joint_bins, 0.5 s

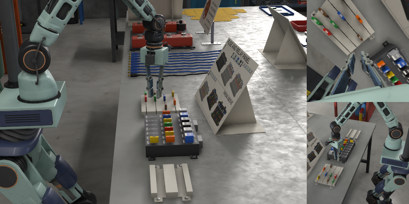R joints -10 30 20 109 -14 44 -25, 443 201 906, -1 -1 -100, 89 -45 -1, 23. Torso joints 351. Base. Camera 387 -1618 1558, 2 93 -36, 100 -4 -3

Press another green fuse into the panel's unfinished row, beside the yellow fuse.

94 163 141 80 108 147 107 42 128 128 128 128
